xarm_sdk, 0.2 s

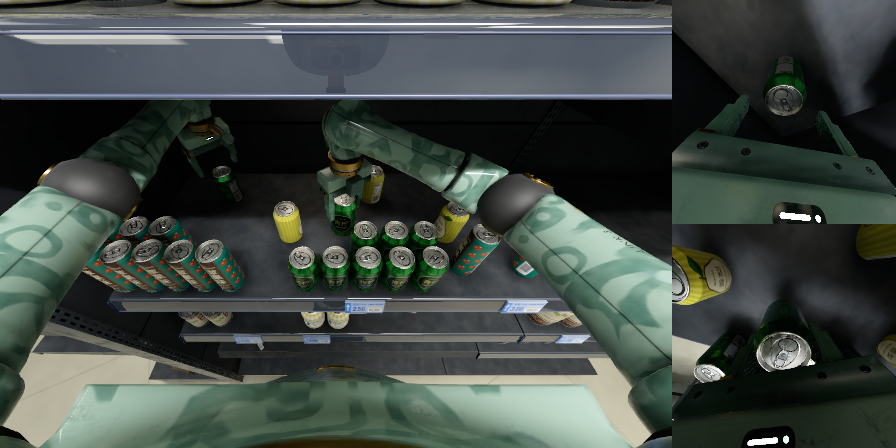R 470 -18 129, 0 0 -100, 57 -82 0, 65. L 636 344 139, 15 14 -98, -71 71 0, 92. Base. Head 0 50. Camera 89 1 525, 64 0 -77, 0 -100 0
right.set_servo_cartesian([470.1, -17.7, 129.2, -179.8, 0.0, 34.5])
right.set_gripper_position(502)
left.set_servo_cartesian([636.2, 343.7, 138.6, -179.9, 11.9, -135.0])
left.set_gripper_position(713)
base.move(0.0, 0.0, 0.0)
head.move(0.0, 50.0)

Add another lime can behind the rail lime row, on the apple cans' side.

right.set_servo_cartesian([439.8, 1.4, 128.7, -179.8, 0.0, 41.0])
right.set_gripper_position(424)
left.set_servo_cartesian([635.8, 343.4, 138.9, -179.9, 11.9, -135.0])
base.move(0.0, -0.2, 0.0)
head.move(-0.1, 50.0)
